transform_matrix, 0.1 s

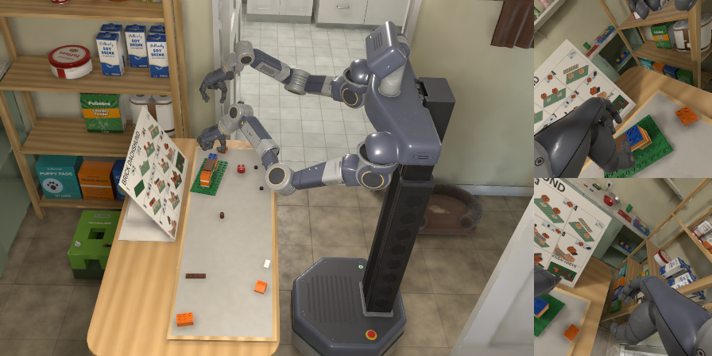R 609 -303 1091, 0 0 -100, 98 -20 0, 42, tips 15 18 124, 24 75 125, 6 75 125, -10 41 66, -21 39 60. L 607 -147 964, 0 -1 -100, -98 22 0, 18, tips 17 -23 106, 17 -70 108, 6 -43 70, -10 -41 61, -22 -40 55. Base. Camera 439 1408 2253, -2 -74 -67, -100 -1 4
right matrix: 0.198 0.980 -0.001 0.609 0.980 -0.198 0.001 -0.303 0.001 -0.002 -1.000 1.091; gripper: 0.042; thumb: 0.015 0.018 0.124; index: 0.024 0.075 0.125; middle: 0.006 0.075 0.125; ring: -0.010 0.041 0.066; little: -0.021 0.039 0.060
left matrix: -0.221 -0.975 0.003 0.607 -0.975 0.221 -0.005 -0.147 0.004 -0.004 -1.000 0.964; gripper: 0.018; thumb: 0.017 -0.023 0.106; index: 0.017 -0.070 0.108; middle: 0.006 -0.043 0.070; ring: -0.010 -0.041 0.061; little: -0.022 -0.040 0.055
base: 0.000 0.000 0.000

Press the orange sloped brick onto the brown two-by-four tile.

right matrix: 0.197 0.980 -0.003 0.609 0.980 -0.197 0.001 -0.303 0.001 -0.004 -1.000 1.091; thumb: 0.015 0.017 0.124; little: -0.021 0.039 0.059
left matrix: -0.222 -0.975 0.003 0.608 -0.975 0.222 -0.003 -0.148 0.003 -0.004 -1.000 0.983; gripper: 0.019; index: 0.017 -0.071 0.108; middle: 0.006 -0.043 0.073; ring: -0.010 -0.041 0.064; little: -0.021 -0.039 0.058
